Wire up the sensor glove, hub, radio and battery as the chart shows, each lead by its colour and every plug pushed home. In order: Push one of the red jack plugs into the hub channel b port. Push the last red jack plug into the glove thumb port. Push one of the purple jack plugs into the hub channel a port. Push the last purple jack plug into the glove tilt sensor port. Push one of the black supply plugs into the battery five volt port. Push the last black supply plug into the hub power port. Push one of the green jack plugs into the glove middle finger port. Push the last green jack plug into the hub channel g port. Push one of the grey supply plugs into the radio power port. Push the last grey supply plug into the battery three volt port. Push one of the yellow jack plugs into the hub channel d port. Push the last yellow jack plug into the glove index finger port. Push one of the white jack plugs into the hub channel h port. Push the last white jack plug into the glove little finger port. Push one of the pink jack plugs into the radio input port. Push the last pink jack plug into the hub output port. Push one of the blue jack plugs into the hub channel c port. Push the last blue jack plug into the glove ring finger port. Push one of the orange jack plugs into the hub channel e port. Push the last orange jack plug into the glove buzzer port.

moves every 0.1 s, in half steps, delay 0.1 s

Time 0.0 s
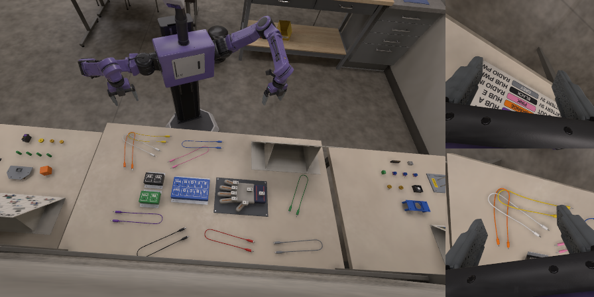C561 R388725438500600500593500537094e332712484 L586730454500600500593500537094e572674537

hold
R500496500 L500496500
R500486500e500486500 L500486500e500486500
R500474500e500472500 L500472500e500472500
R500458500e500458500 L500458500e500458500
R501446502e501450497 L500448500e498452501
R500440500e501444497 L500442500e497448499
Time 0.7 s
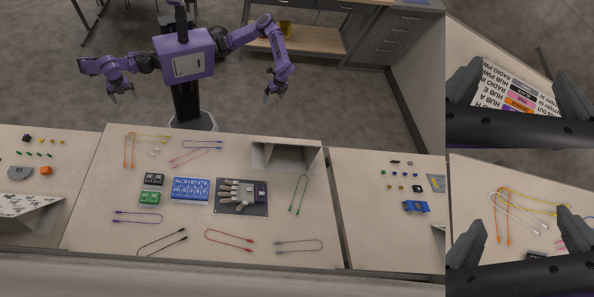C561 R388719438500600500593500537094e332705484 L586724454500600500593500537094e572668537

R500442500e502444499 L500442500e497448499
R500446500e500448500 L500446500e498450501
R500454500e500454500 L500454500e500452500
R500454500e500454500 L500454500e500452500
R500454500e500452500 L501454502e500452500
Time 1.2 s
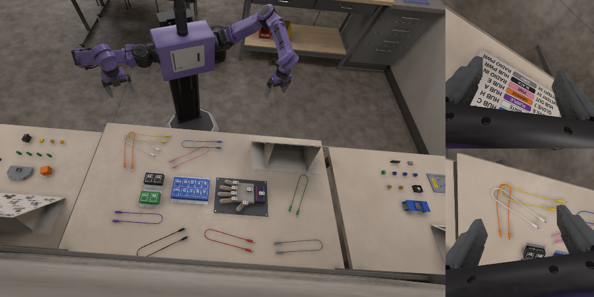C561 R388706438500600500593500537094e332693484 L586711454500600500593500537094e572656537

R500450500e500450500 L501452502e501452502
R500448500e500450500 L500450500e500450500
R500448500e500450500 L500450500e500450500
R500450500e500450500 L500450500e500450500
R500454500e500452500 L500452500e500452500
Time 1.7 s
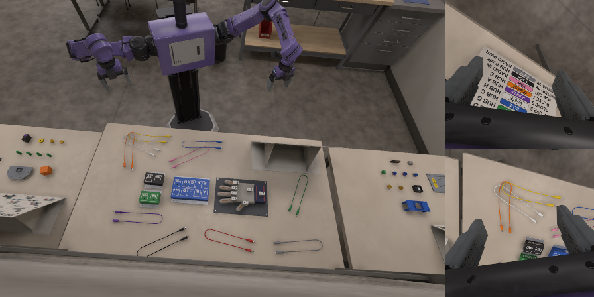C561 R388695438500600500593500537094e332682484 L586701454500600500593500537094e572645537

R500454500e500454500 L500452500e500452500
R501458502e500458500 L500458500e503454501
R501468502e498464501 L500470500e504460500
L498486501
hold
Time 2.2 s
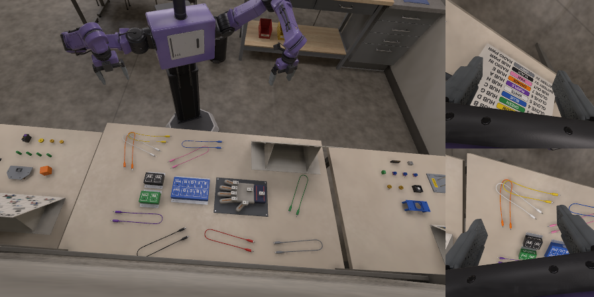C561 R388686438500600500593500537094e332673484 L586691454500600500593500537094e572635537

L500498500
R499498498
hold
hold
hold
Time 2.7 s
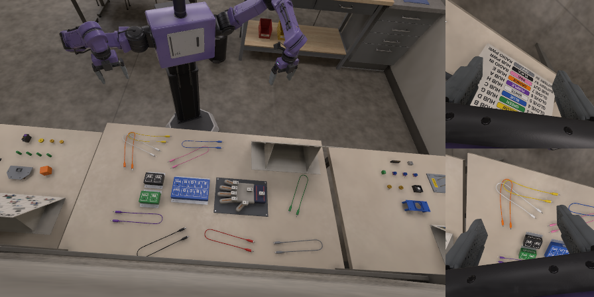C561 R388686438500600500593500537094e332673484 L586691454500600500593500537094e572635537

B505500506
B515500519
L504502498 B527501534
R508502490 B537502547
B546502558
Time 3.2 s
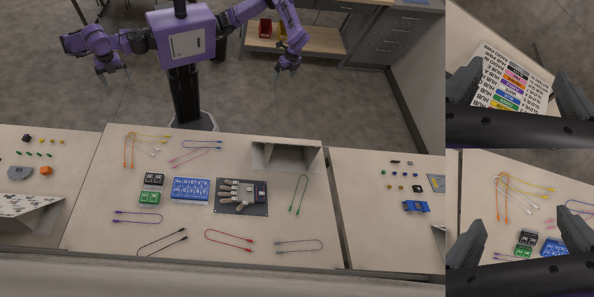C561 R397685428500600499590500543094e342673464 L594690457501600500590500543094e577635539

L507504497 B553503566
R504500500 B558504572
L502500504 B561504576
B561504574
B558504571
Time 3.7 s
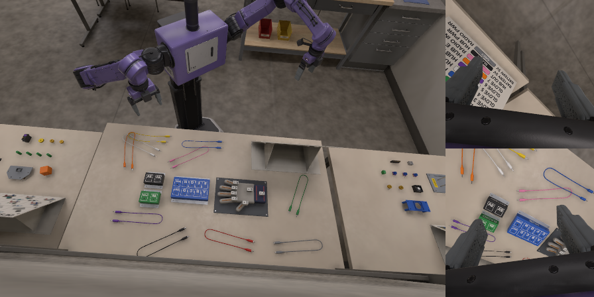C561 R444686391500600500577500564094e381673412 L626691470500600500576500565094e588635545

B552503565
B545503556
B536502545
B526501531
R493498503 L494496501 B514501515
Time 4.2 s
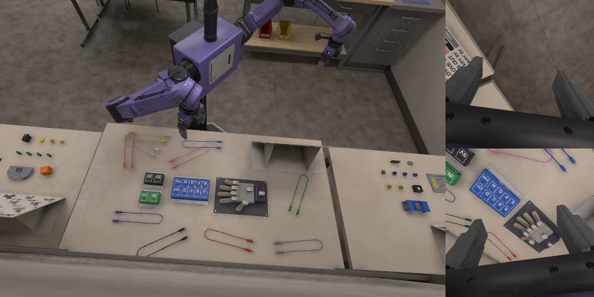C561 R488686371499600500561500579094e417673381 L650692487500600500561500579094e595636551

R490498502 B508501503
L493494499 B512501493
B525500484
B539500475
R513506490 L514510487 B550499467
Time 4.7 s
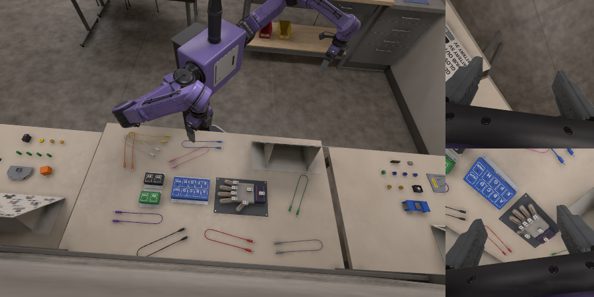C561 R491685367501600499562500578094e422673377 L655690480501600499562500578094e605635541

R512506488 B558498463
R501502493 B563498460
B563498461
B560498462
B553498465
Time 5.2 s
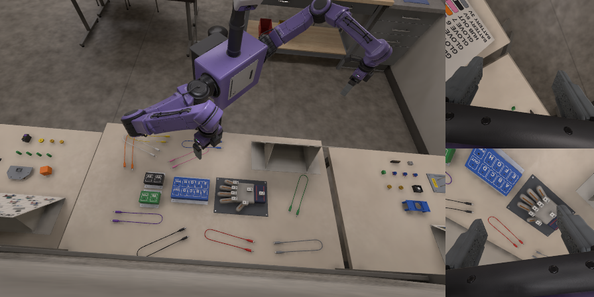C561 R500686346500600500572500569094e431673367 L677691436500600500572500570094e635635504

B544499472
B533499480
B519499488
R495496509 L493494510
hold
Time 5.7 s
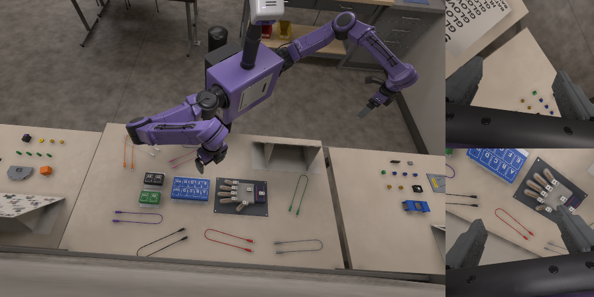C561 R503686334500600500577500563094e434673362 L687692410500600501577500564094e647635485

hold
R501500502
hold
hold
hold
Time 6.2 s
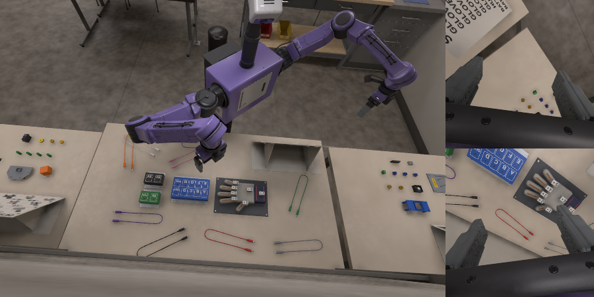C561 R503686335500600500577500564094e435673362 L686691412500600500577500564094e647635486

hold
hold
hold
hold
R505508491499506498486 L499502498499496503500
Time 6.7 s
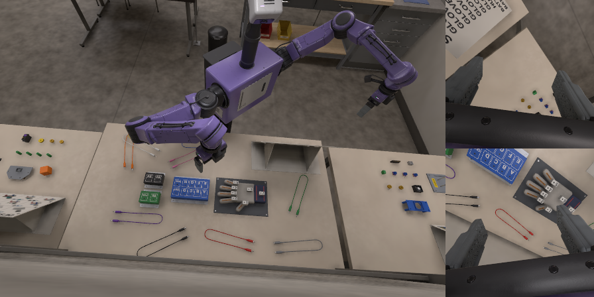C561 R502686335500600500577500564094e435673362 L686691412500600500577500564094e647635486

R510518484500514496460 L496504500497490508494
R522536470500530489461 L494510501492482517500
R532552455499544483478 L492516501488474523495
R544570438499558478500 L489522500487466530500
R552580426500564476500 L487524499488460536494
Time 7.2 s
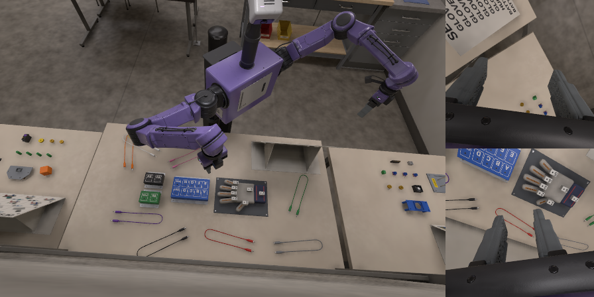C561 R507693329507600499588494546036e435677361 L684693412490599494568511573083e648637488

R555584422503568472500 L486524498488458541500
R554586421505570472500 L486522498491458544494
R552586421507570471500 L487522499494458545500
R552586421510570469500 L487522501496460544494e519534513
R552584421512570468500 L485522500496462546500e519536513
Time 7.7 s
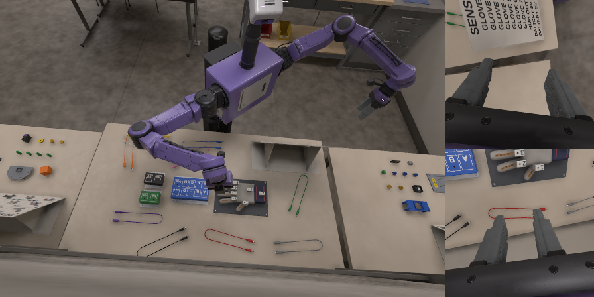C561 R519713312526597495596474494036e437678358 L681698412463590479532534588064e652643490

R553584423516568468500 L487520499497464547495
R553584423518568468500 L487520499501464550500
R552586421520566467500 L487520499503466551494
R552586421524566465500 L487518501505468550500
R552584421526564466500 L487518501508470551494
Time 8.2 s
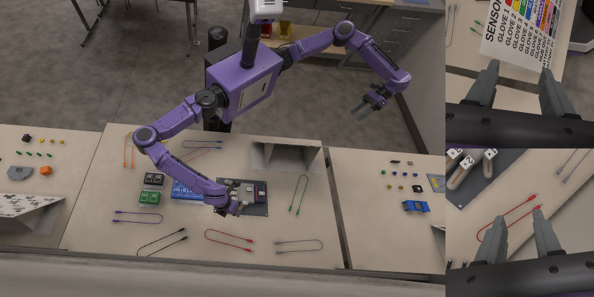C561 R533734292547588490567458439036e443680351 L678704411437569463487537592054e655650491

R552584421528562465500 L488518503509474553500
R553584423530560464500 L490518502509476555494
R550584422535560465500 L490518502511478554500
R551584424536558464500 L491516500511480554496
R547588428538556463500e570552462 L492514501511482550500
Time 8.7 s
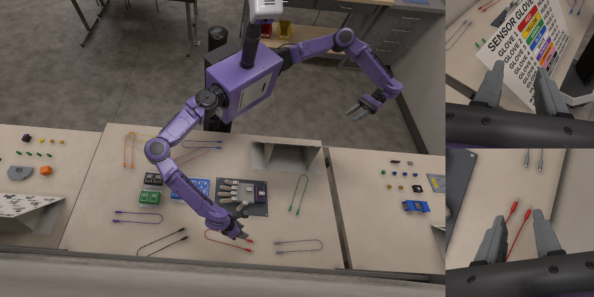C561 R544752276561578487524465409036e456685341 L675707412423545455460520589038e658658490

R543590435540552462500 L492512501512486545500
R533588448539548465500 L495510502509490533500
R526580460534542469500 L496506502505494522500
R515562476525532478500 L498502501502498510500
R508542488517520484500 L498500501500500504500
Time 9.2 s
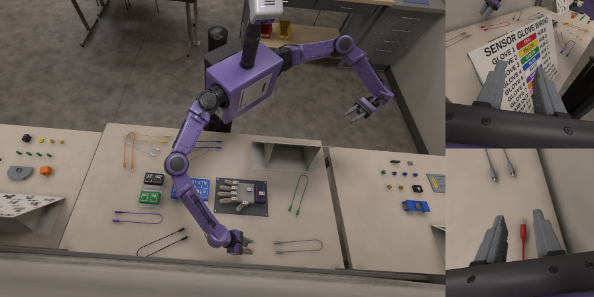C561 R552771264574564483483493402036e471699336 L674710412417525450448501586038e660663489

R505520496509510491500
hold
hold
hold
R497526503500502500488
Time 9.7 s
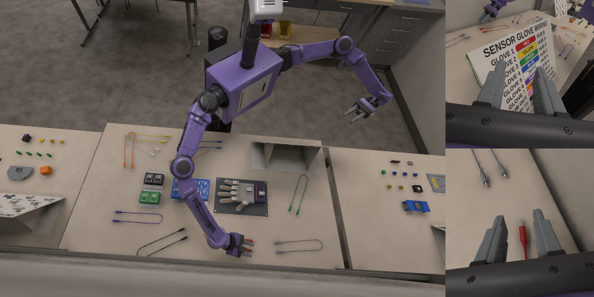C561 R553775263577562481476500403036e473701336 L674710412417524450449500586038e660664488

R495552504500504500500
R498564505
R499554503
R500534500
hold
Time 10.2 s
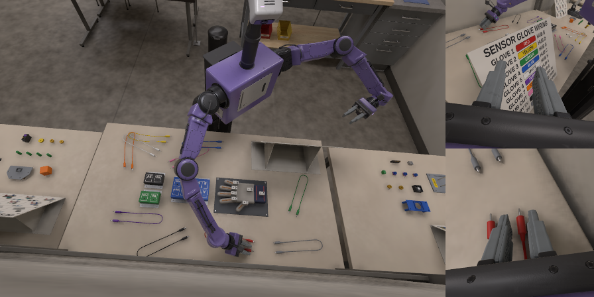C561 R553786263576562480475500403024e477707337 L674710412417524450449500586038e660664488

hold
hold
R498500501500500500476
R500500500
hold
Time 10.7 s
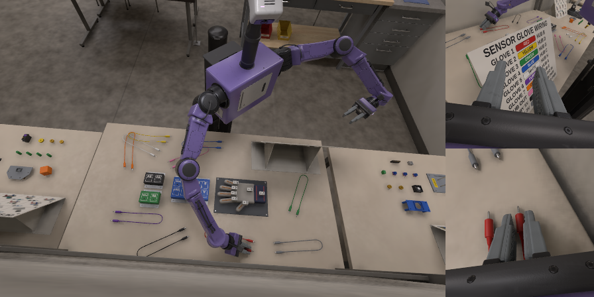C561 R553786263576562480475500403010e477708337 L674710412417524450449500586038e660664488

hold
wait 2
R500490500
R498478501498500501500
R496456502495494502500e470476501
R493438508486488504500
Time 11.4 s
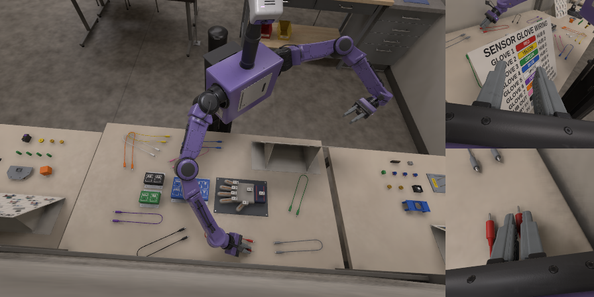C561 R553783263576562480476499403010e475705337 L674710412417524450449500586038e660664488

R485420516475476507500
R478414523462464513500
R468416532451452518500
R462422537446446520500
R454436545441440520500
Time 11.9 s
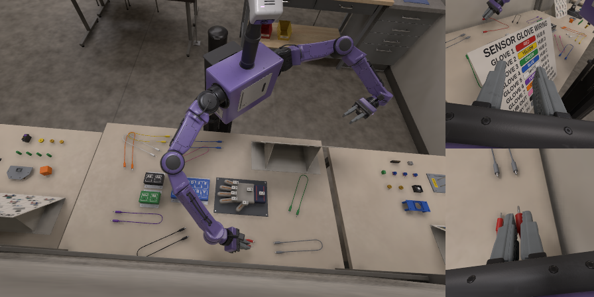C561 R547764269575564482505467406010e460693339 L674710412417524450449500586038e660664488

R449450552439438521500
R441466559439436521500
R437480564441436520500
R432492568440436518500
R428500570442436517500
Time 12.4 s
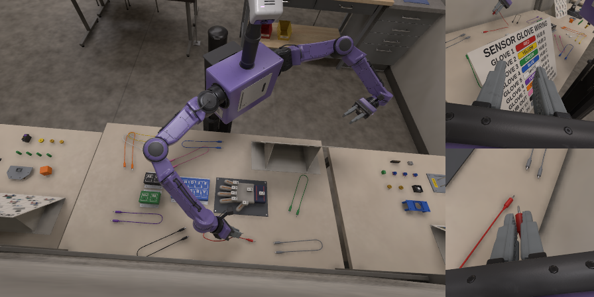C561 R532757283572568486555432451010e445684349 L674710412417524450449500586038e660664488

R427502571442434517500
R427502571442434517500
R427502572442434517500e459456556
R427504572444434517500e462458557
R426504573444432517500
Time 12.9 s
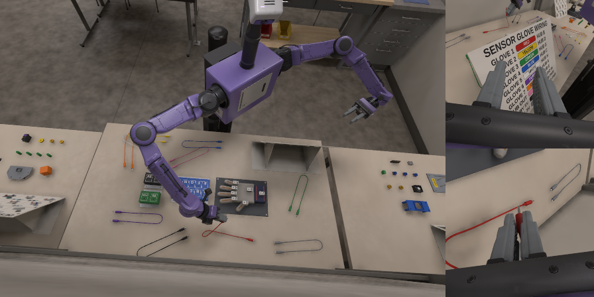C561 R517757298569572489573432511010e435675361 L674710412417524450449500586038e660664488

R427502571445430514500
R427502571445430514500
R427502571447430513500
R425504571447430513500
R427502571447430513500
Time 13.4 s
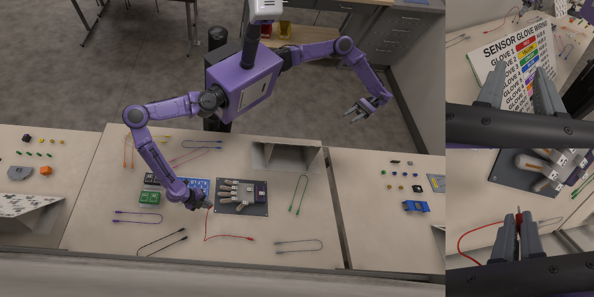C561 R498757316565576493552462577010e427670378 L674710412417524450449500586038e660664488

R430508569448432512500
R435514565452434511500
R445528553459442507500
R457542541468452506500
R472552526478468505500
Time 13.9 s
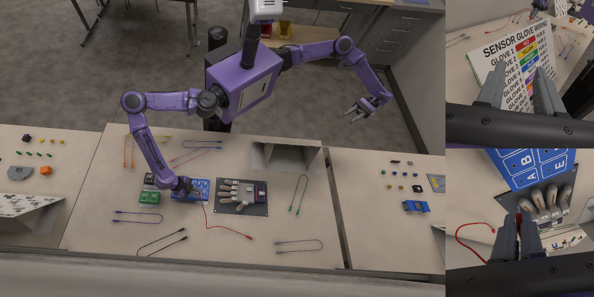C561 R486763328562578496512495599010e423673394 L674710412417524450449500586038e660664488

R482552515486480504500
R492542506
R496530502
R500514500498500501500
hold
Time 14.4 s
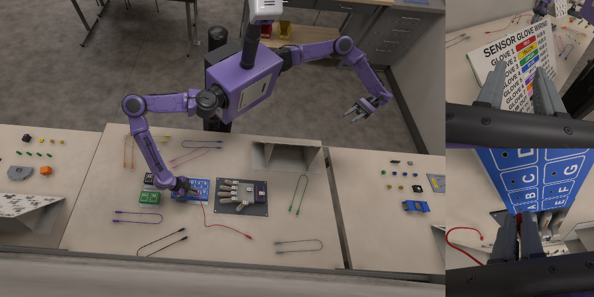C561 R484770329562579497506500600010e423677392 L674710412417524450449500586038e660664488

hold
hold
R501508502
R501514502
R501516502
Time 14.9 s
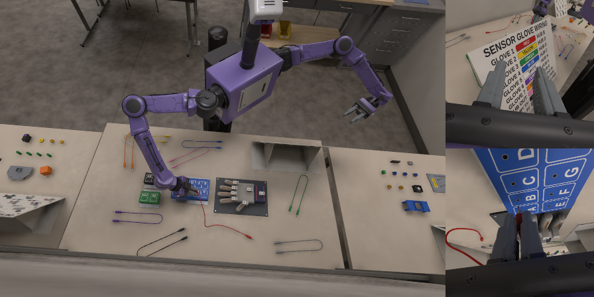C561 R484772330561579496506500600010e423677392 L674710412417524450449500586038e660664488

R500512500
R500510500
R500508500
R500508500
hold
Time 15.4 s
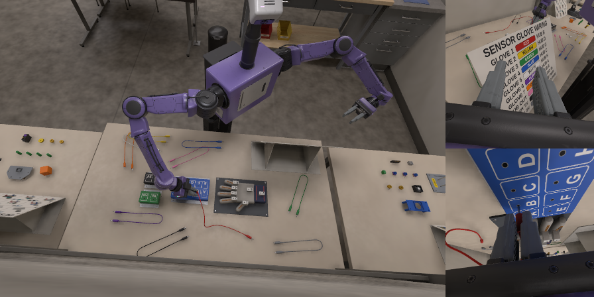C561 R484773330562578496506501600010e423678392 L674710412417524450449500586038e660664488

hold
R500502500
R500496500
R503494501
R504496500
R503502501
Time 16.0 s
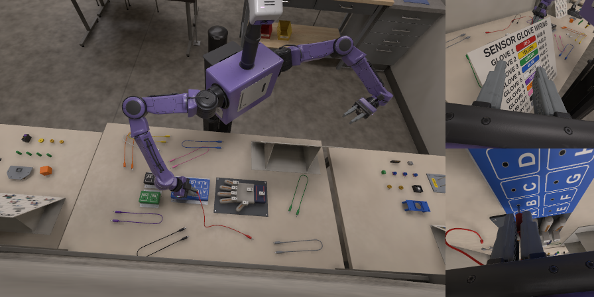C561 R484773330561579496506500600010e423677392 L674710412417524450449500586038e660664488

R503506501
R500508500
R500510500
hold
R502512499
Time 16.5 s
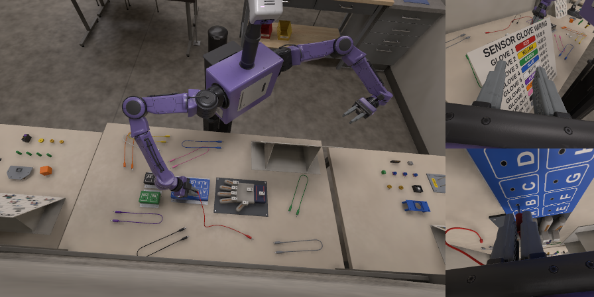C561 R485773330562578496506501600010e423678391 L674710412417524450449500586038e660664488

hold
hold
R500504500
R500498500
R497494499
R494494501
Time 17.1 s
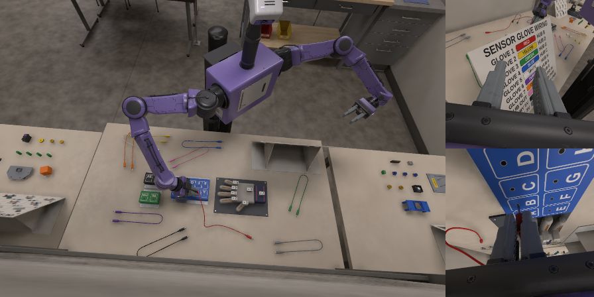C561 R484773330561579496506500600010e423677392 L674710412417524450449500586038e660664488

R494498501
R496504502
R500508500
R500510500
hold
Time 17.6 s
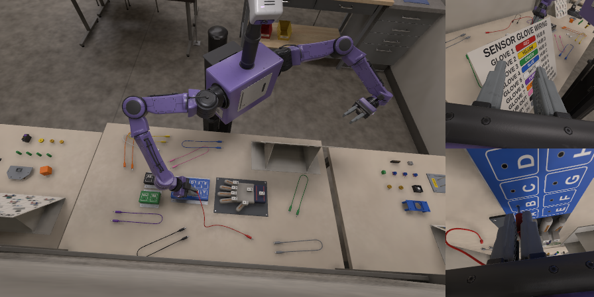C561 R484774330561579496506500600010e423678391 L674710412417524450449500586038e660664488

R498504501
hold
hold
hold
R498510501
R498520501
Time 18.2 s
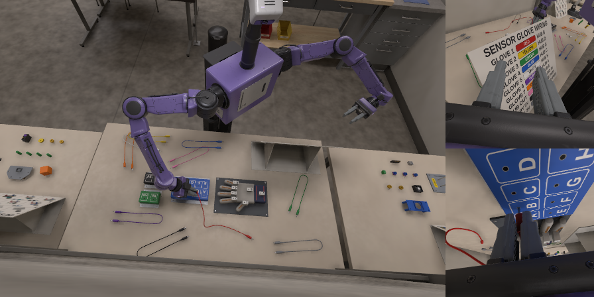C561 R484774330562579496506500600010e423678391 L674710412417524450449500586038e660664488

R498526501
R500524500
R500522500
hold
hold
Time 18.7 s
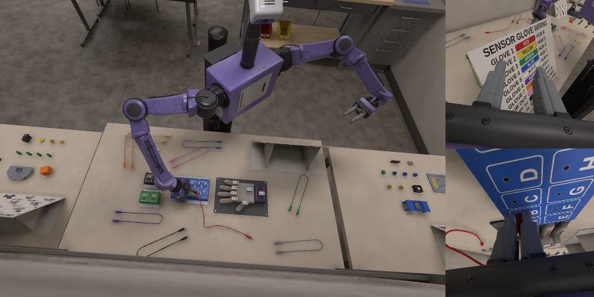C561 R484777330562578496506501600010e423680390 L674710412417524450449500586038e660664488

R498516501
hold
R498518501
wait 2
R498508501
R498500501
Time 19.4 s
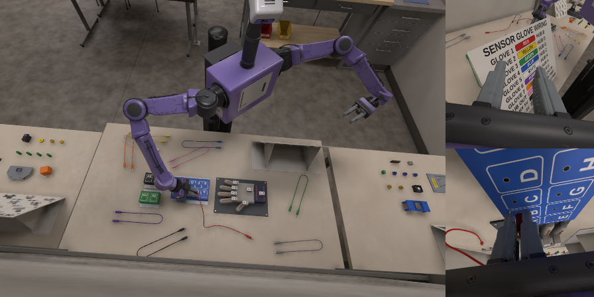C561 R484777330563578496506501600010e423680391 L674710413417524450449500586038e660664488

R498498501
hold
hold
hold
hold
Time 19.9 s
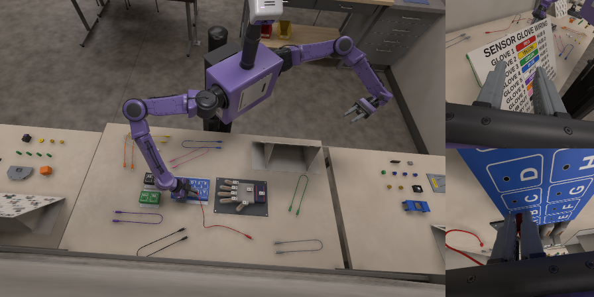C561 R484777330562579496506500600010e423679390 L674710412417524450449500586038e660664488

hold
R500500500500500500510
R500500500500500500509
R498500501
R496494500
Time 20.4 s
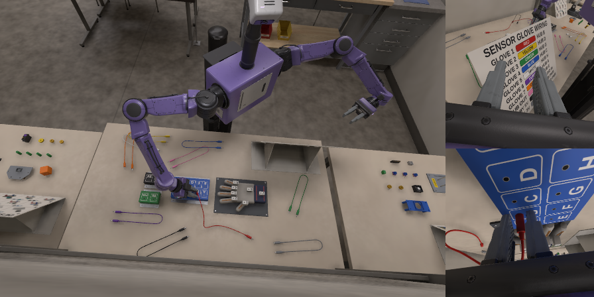C561 R484776330562579496506500600019e423679390 L674709412417524450449500586038e660664488

R489484500
R478466501
R468450501
R460436498503504501500
R464432492506508499503
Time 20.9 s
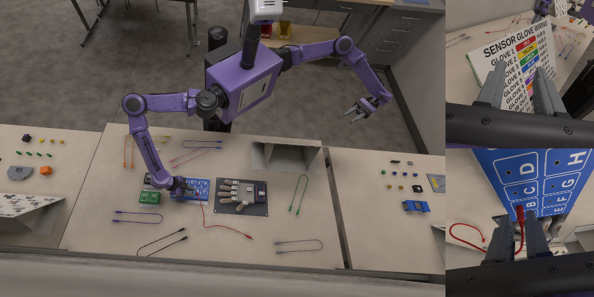C561 R478768330561579496506500600019e422675396 L674710412417524450449500586038e660664488

R477436478514520496500
R495446460521530493500
R517458440531544490500
R534468425539556489506
R549474414544564487500
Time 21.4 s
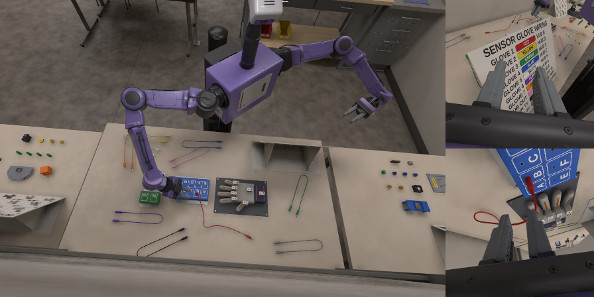C561 R478756320564577494532481593028e423670392 L674710412417524450449500586038e660664488

R555478409546568486503
R557478408548568485500
R557478408547568483503
R558480410549568482500
R562482413548568480500
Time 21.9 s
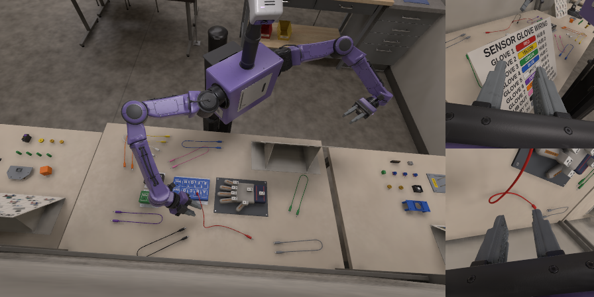C561 R491751299568573487568446550034e428670375 L674710412417524450449500586038e660664488

R568484417550566480500
R573488423550566480500
R580490429551564477500
R585494435551564477500
R589498440552562474500
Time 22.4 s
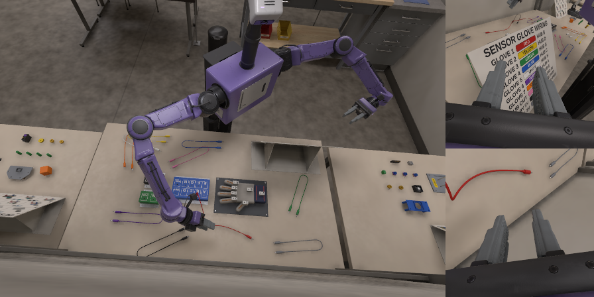C561 R510749280571567480564426480034e435675360 L674710412417524450449500586038e660664488

R591502448552562474500
R590510457554562473500
R589518469554560473500
R588532486553560472500
R586542501552558470500
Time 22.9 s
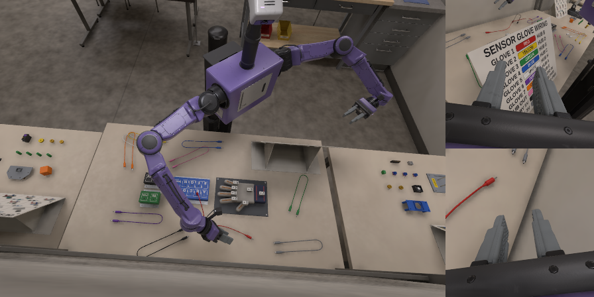C561 R529752273574562473530435431034e444684350 L674710412417524450449500586038e660664488

R585552514554558469500
R583558519555556466500
R580562521555556466500
R571566521555554466500
R558566516550548469500
